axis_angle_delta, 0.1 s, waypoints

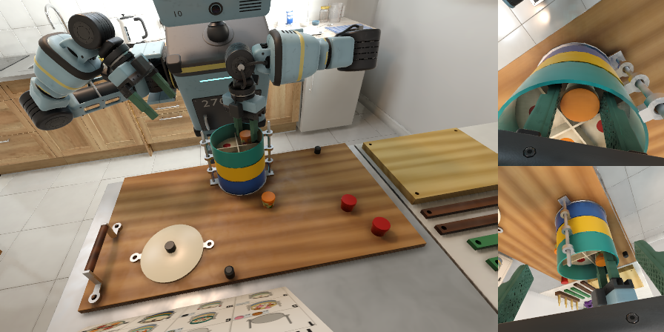R 351 -184 1139, 16 50 -85, -95 30 0, 110. L 386 32 1022, 0 0 -100, 71 70 0, 42. Base. Camera 973 -30 1410, -75 8 -66, 16 98 -7

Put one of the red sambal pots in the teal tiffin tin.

right position: 0.1 0.0 0.0
left position: 0.0 0.0 0.8; rotation: -0.18 -0.02 0.98 0.8
base: 0.0 0.0 0.0
